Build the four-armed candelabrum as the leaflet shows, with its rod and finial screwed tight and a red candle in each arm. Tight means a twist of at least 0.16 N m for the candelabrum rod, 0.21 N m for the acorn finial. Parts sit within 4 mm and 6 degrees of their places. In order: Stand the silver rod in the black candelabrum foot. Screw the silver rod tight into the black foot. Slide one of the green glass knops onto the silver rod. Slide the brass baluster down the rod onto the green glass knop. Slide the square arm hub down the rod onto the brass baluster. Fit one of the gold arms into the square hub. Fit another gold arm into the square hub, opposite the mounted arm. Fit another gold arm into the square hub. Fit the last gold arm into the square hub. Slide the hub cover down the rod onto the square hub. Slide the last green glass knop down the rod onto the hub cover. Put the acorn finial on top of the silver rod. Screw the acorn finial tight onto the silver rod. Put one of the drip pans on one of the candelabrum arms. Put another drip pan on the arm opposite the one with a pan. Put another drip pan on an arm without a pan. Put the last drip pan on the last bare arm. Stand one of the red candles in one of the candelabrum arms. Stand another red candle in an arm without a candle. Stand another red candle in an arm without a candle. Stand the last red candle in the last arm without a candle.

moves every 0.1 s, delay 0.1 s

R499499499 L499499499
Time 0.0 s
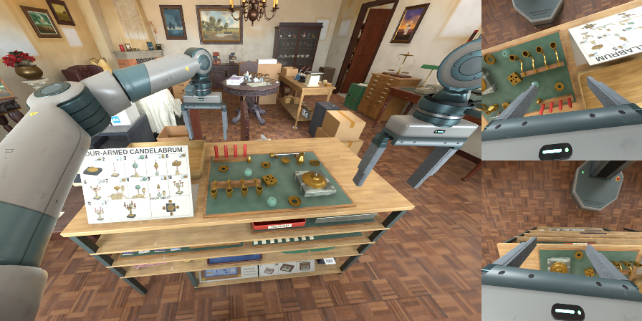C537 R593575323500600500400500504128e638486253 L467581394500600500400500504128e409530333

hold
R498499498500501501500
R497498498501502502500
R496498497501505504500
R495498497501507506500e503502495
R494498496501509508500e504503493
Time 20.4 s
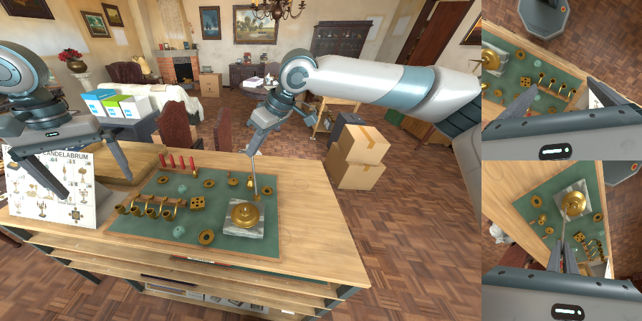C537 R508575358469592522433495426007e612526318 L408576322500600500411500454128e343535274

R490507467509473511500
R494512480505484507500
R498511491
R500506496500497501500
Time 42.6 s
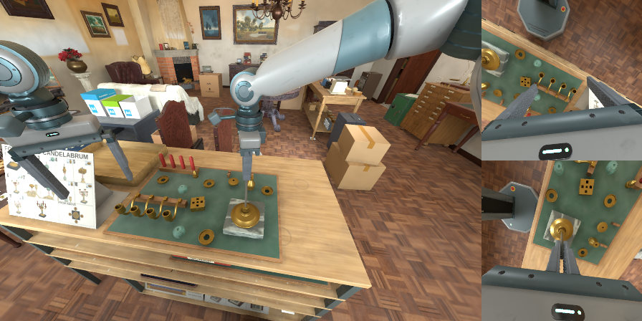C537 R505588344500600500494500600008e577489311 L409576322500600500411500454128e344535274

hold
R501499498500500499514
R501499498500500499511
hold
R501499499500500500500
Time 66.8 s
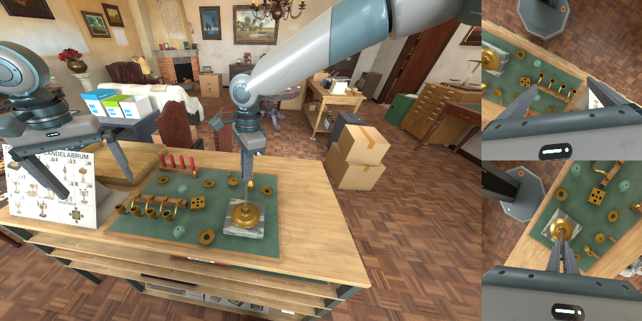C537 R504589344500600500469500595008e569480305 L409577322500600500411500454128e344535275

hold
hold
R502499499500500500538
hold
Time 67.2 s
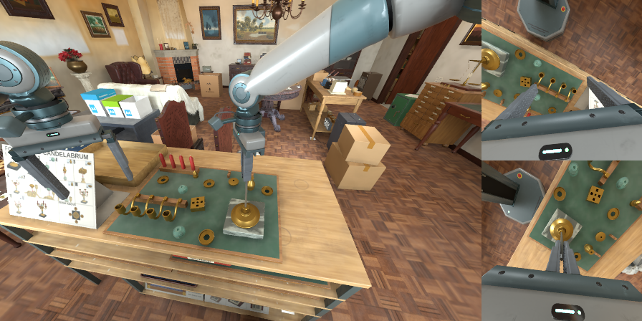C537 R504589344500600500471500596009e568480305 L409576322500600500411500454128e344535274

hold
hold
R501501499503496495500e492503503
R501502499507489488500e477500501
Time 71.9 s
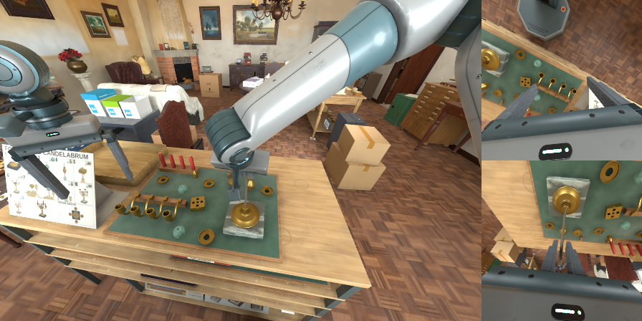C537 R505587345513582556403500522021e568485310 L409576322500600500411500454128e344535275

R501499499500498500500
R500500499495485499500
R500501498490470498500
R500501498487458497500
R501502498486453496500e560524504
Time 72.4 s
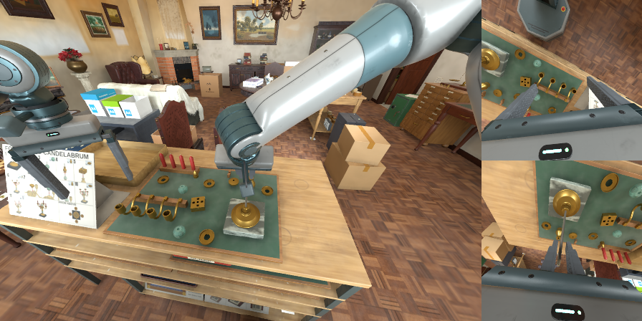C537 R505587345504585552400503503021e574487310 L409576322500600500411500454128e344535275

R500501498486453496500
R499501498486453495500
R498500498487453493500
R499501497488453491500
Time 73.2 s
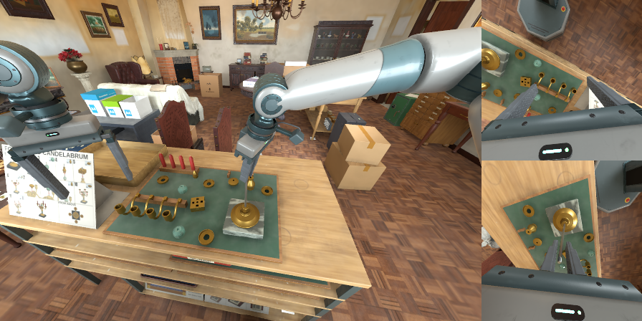C537 R504588344484598513452504413021e596505316 L408576322500600500411500454128e343535274

R502501498494452485500e474513516
R502501499495453486500
R502500499497465490500
R502500498
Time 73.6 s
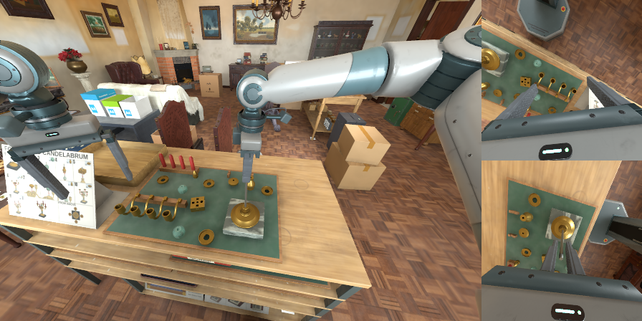C537 R504589344497600501504501400021e589509321 L408576322500600500411500454128e344535274

R502499498500493498500
hold
hold
hold
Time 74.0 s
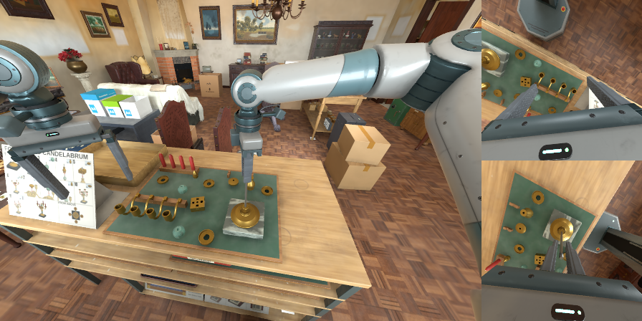C537 R505589343500600500515500401021e586510322 L408576322500600500411500454128e344535274

R501499500
R501499500500500500479
hold
hold
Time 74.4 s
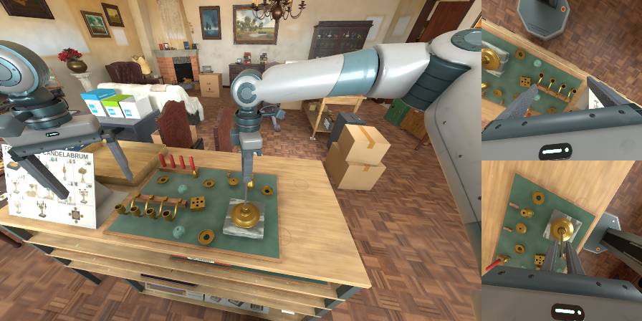C537 R505589344500600500515500401008e586510322 L408576322500600500411500454128e344535274

hold
R501499499500503500500
R501500499500521500500
R501500499500541500500e495487495
R501500499500557500500
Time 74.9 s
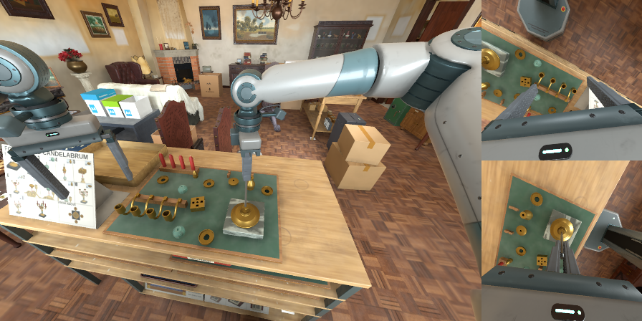C537 R505589344500600500504500400008e586510322 L408576322500600500411500454128e344535274

R501500499500563500500e492479491
R501500499500565500500
R502500499500566500500e490478490
R501500499500566500500
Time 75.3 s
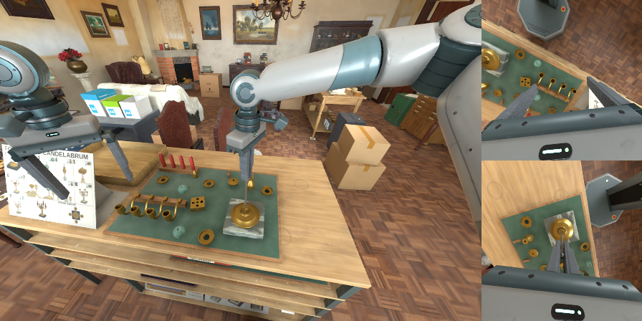C537 R505589344500600500446500416008e584503319 L408576322500600500411500454128e344535274

R501500499500566500500e487477488
R501500499501566500500
R501500499501566500500
R501499499501566500500e483476486
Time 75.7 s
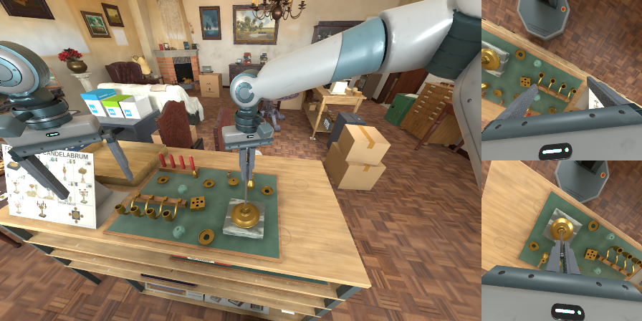C537 R505589344500600500401500485008e581496315 L408576322500600500411500454128e344535274

R501499499500565500500
R501499499500565500500e478475484
R501499499500565499500
R501499499500565499500
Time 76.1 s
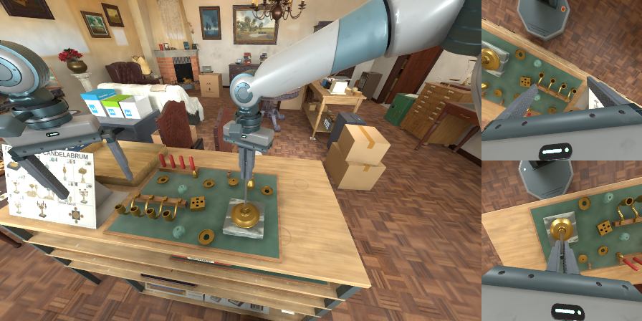C537 R505589344500600500417500556008e576488310 L408576322500600500411500454128e344535274

R501499499500562499500
R501499499501545499500
R501499499500526499500
R502499499500510500500
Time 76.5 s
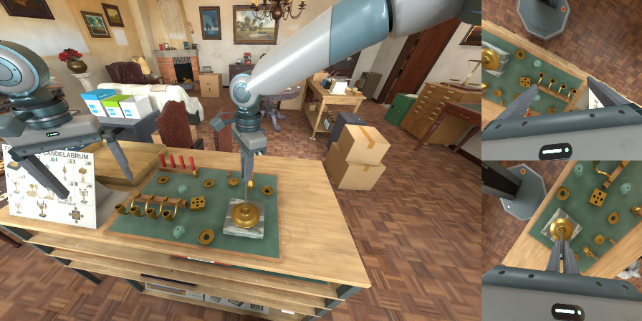C537 R505589344500600500463500593008e569481305 L408576322500600500411500454128e344535275

hold
hold
hold
R501499499500500500538
hold
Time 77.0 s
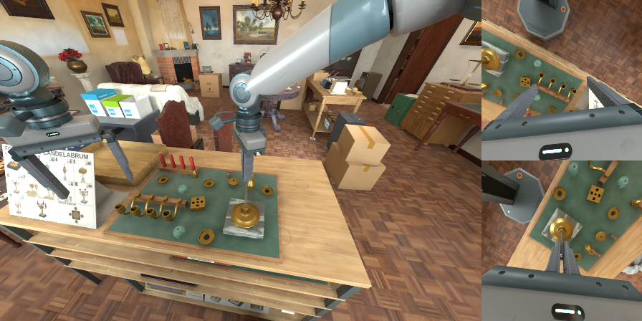C537 R505589344500600500471500596008e568480304 L409576322500600500411500454128e344535275

hold
hold
R501500499502496496500e496505505
R502502499507489489500e483503504
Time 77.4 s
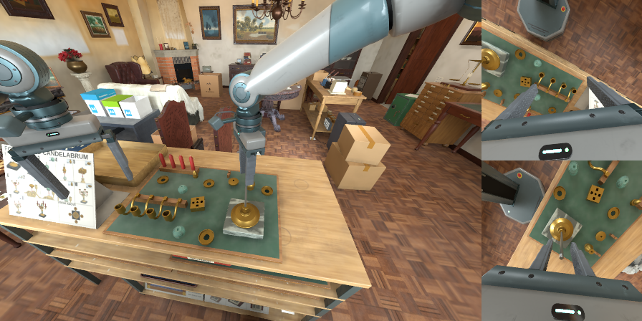C537 R505589344500600500471500596046e568480304 L409576322500600500411500454128e344535274

R502504499511482482500
R502504499514478477500
R501505499516476476500
R502508500516474476500e442493485
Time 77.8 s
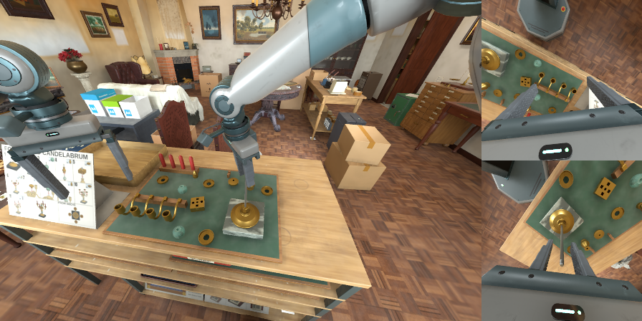C537 R505591344519597514453497588046e559479303 L408576322500600500411500454128e344535274

R503514500515473478500e456504498
R503522500513472482500e472516512
R502529501510472486500e487525523
R501537501508472491500e494530527
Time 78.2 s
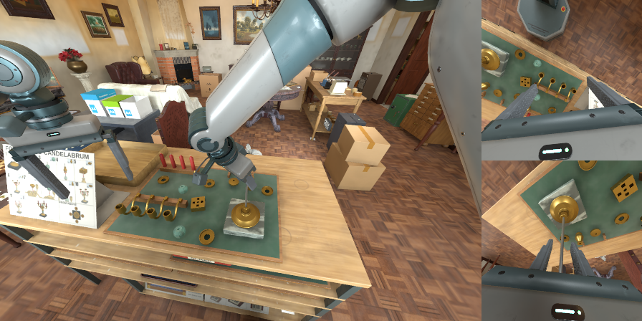C537 R506596345533587538427498569046e544478301 L409577322500600500411500454128e344535275

R500545500505471494500e506540536
R499554499503469498500e519553546
R499557498501471499500e526560549
R499553499500476501500e529565546
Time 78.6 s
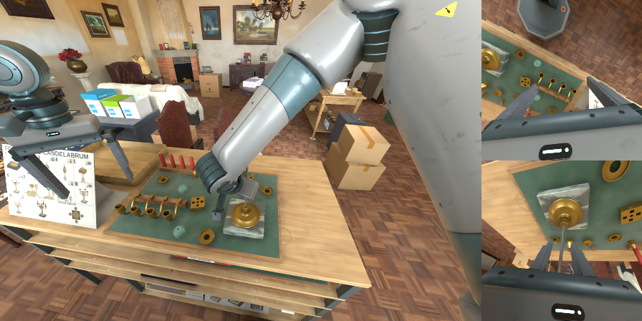C537 R506611345524582552409501540046e545490312 L409576322500600500411500454128e344535275

R500545499500484501500e525563538
R500536499e518555529
R500526498e509540519
R500515498501499500500
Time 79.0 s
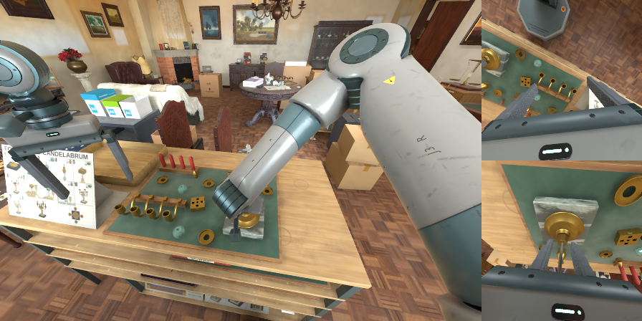C537 R505626345514582555403500523046e553510325 L409576322500600500411500454128e344535274

hold
hold
hold
hold
hold
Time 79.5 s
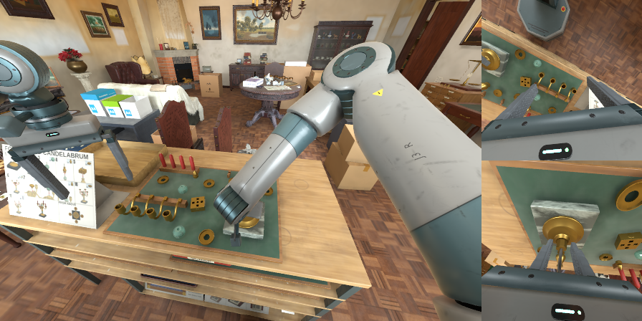C537 R505629345513582556403500523046e554515328 L409576322500600500411500454128e344535274

R502499500
hold
hold
hold
hold
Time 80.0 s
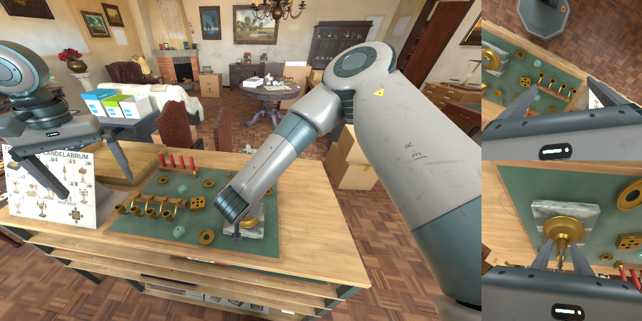C537 R505629345513582556403500523046e554515328 L409576322500600500411500454128e344535274

R501496499
R501479499
R501458499
R500443499e517457480
R500436499e519452475
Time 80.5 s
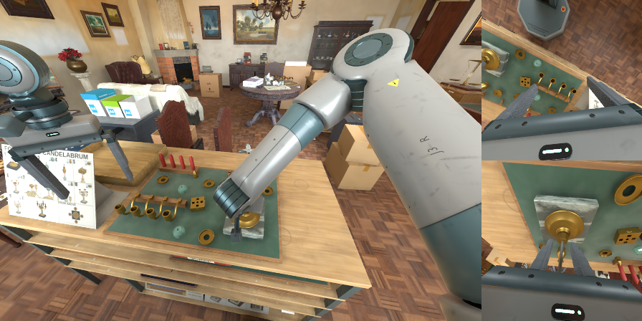C537 R505621345513582556403500523046e556511326 L409576322500600500411500454128e344535274

R501435499e519453473
R501435499e521456472
R501436499e521460471
R500439499e520465473
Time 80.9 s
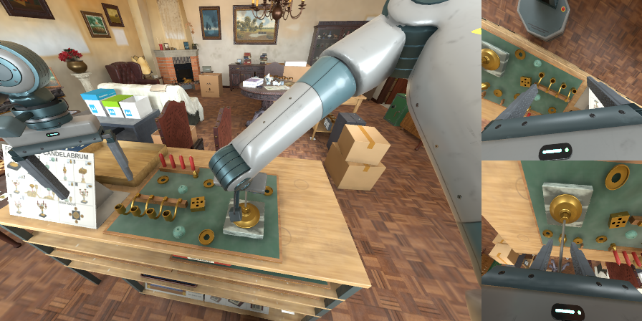C537 R505600345513582556403500523046e562495318 L409576322500600500411500454128e344535275

R500456498e514477481
Re507488490
R501492499
hold
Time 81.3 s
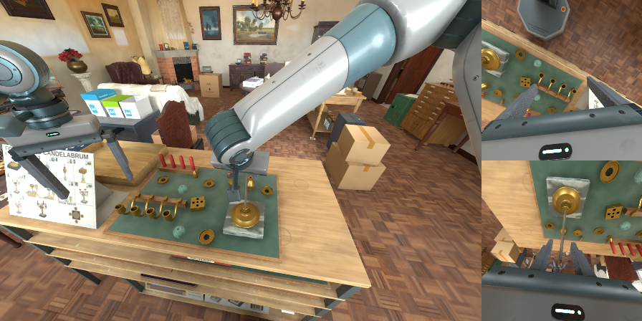C537 R505587345513582556403500523046e568486310 L409576322500600500411500454128e344535275

hold
hold
R502499498500500500475
hold
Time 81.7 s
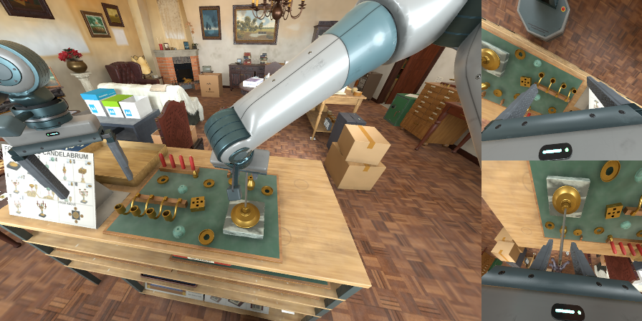C537 R505587345513582556403500523046e568485310 L409576322500600500411500454128e344535274

hold
hold
R500500499497492500500
R500501499493477498500
R500501499488463497500
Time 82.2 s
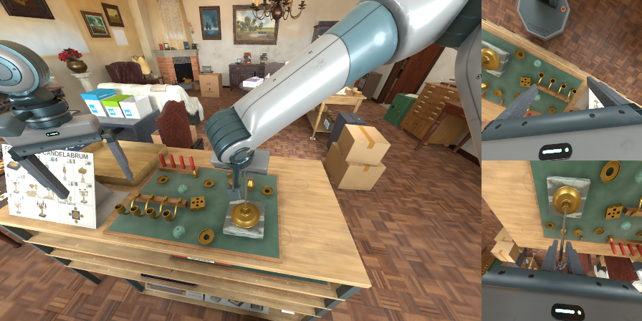C537 R505587345513582555402501521021e569486310 L409576322500600500411500454128e344535275

R500502498486455497500e560522504
R500501498485453496500
R499501497486453496500
R499501497487453494500
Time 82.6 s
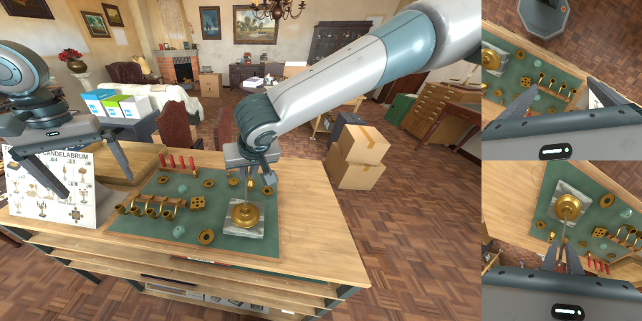C537 R505587345496589546402504483021e586492311 L409576322500600500411500454128e344535275

R499501497488453493500
R500501498489453491500
R501501498490452489500e501526516
R501501498492452487500
